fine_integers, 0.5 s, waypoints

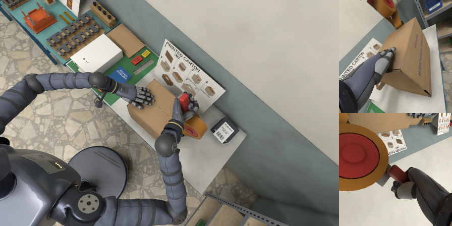R 588 -373 1327, 85 -51 9, 49 73 -48, 0, tips 24 60 108, 21 40 76, 6 36 72, -9 31 70, -23 42 89. L 530 -102 1054, 10 -25 -96, -34 90 -26, 29, tips 56 -104 74, 26 -143 98, 4 -153 102, -18 -145 98, -40 -123 85. Base. Camera 284 -318 1969, 30 3 -95, 49 -86 13
58765,-37274,132735,269,15362,-8431,0,2435,6015,10831,2096,3963,7620,554,3589,7172,-854,3063,7005,-2297,4176,8889,53047,-10234,105373,-5480,30109,-4043,2892,5572,-10395,7433,2607,-14255,9812,407,-15319,10200,-1802,-14464,9753,-4008,-12285,8519,0,0,0

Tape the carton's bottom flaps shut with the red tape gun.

60416,-29737,132085,-348,15284,-9074,0,2809,7707,9482,1981,3549,7342,553,3648,7076,-824,2926,6703,-2293,4276,8791,53029,-9986,104612,-5507,30300,-3475,1401,5497,-10413,7463,2633,-14006,10077,526,-14427,11120,-1732,-14477,9723,-3956,-12289,8437,0,0,4
